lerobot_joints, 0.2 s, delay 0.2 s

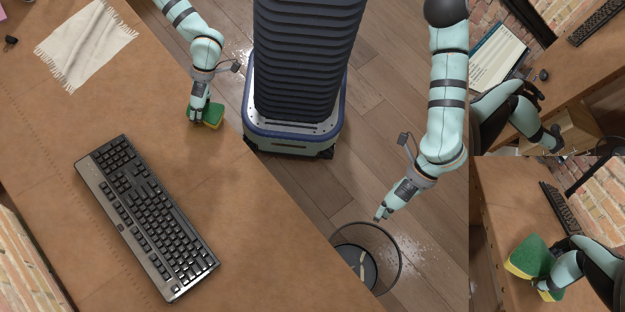R joints 20 45 -56 96 22 -70 101, 417 -255 783, 0 0 -100, 96 -26 0, 35, tips 13 16 105, 17 63 106, 4 63 106. L joints 63 19 -23 13 87 -50 -39, 667 218 905, 5 -6 -100, -84 53 -7, 33, tips 12 -8 92, 13 -71 93, 5 -36 63. Torso joints 364. Camera 1017 -35 2020, -36 -9 -93, -14 99 -4
{"right_j1.pos": 20.1, "right_j2.pos": 44.8, "right_j3.pos": -55.7, "right_j4.pos": 95.6, "right_j5.pos": 22.2, "right_j6.pos": -69.8, "right_j7.pos": 100.7, "right_grip.pos": 43, "right_thumb_x.pos": 12.5, "right_thumb_y.pos": 15.7, "right_thumb_z.pos": 104.8, "right_index_x.pos": 17.0, "right_index_y.pos": 62.8, "right_index_z.pos": 105.5, "right_middle_x.pos": 3.5, "right_middle_y.pos": 63.0, "right_middle_z.pos": 106.0, "left_j1.pos": 63.3, "left_j2.pos": 18.8, "left_j3.pos": -23.5, "left_j4.pos": 12.7, "left_j5.pos": 87.2, "left_j6.pos": -49.8, "left_j7.pos": -38.7, "left_grip.pos": 40, "left_thumb_x.pos": 12.5, "left_thumb_y.pos": -8.3, "left_thumb_z.pos": 91.7, "left_index_x.pos": 12.7, "left_index_y.pos": -70.6, "left_index_z.pos": 92.9, "left_middle_x.pos": 4.8, "left_middle_y.pos": -36.1, "left_middle_z.pos": 62.8, "t1.pos": 363.9}

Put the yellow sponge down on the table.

{"right_j1.pos": 15.2, "right_j2.pos": 57.3, "right_j3.pos": -52.7, "right_j4.pos": 110.5, "right_j5.pos": 26.7, "right_j6.pos": -72.5, "right_j7.pos": 102.6, "right_grip.pos": 28, "right_thumb_x.pos": 12.6, "right_thumb_y.pos": 20.7, "right_thumb_z.pos": 104.0, "right_index_x.pos": 17.2, "right_index_y.pos": 59.9, "right_index_z.pos": 104.6, "right_middle_x.pos": 3.4, "right_middle_y.pos": 59.7, "right_middle_z.pos": 105.2, "left_j1.pos": 63.7, "left_j2.pos": 19.4, "left_j3.pos": -30.7, "left_j4.pos": 12.6, "left_j5.pos": 93.9, "left_j6.pos": -48.8, "left_j7.pos": -38.9, "left_grip.pos": 40, "left_thumb_x.pos": 12.4, "left_thumb_y.pos": -8.1, "left_thumb_z.pos": 91.7, "left_index_x.pos": 12.6, "left_index_y.pos": -70.8, "left_index_z.pos": 92.9, "left_middle_x.pos": 4.7, "left_middle_y.pos": -36.1, "left_middle_z.pos": 62.9, "t1.pos": 363.9}
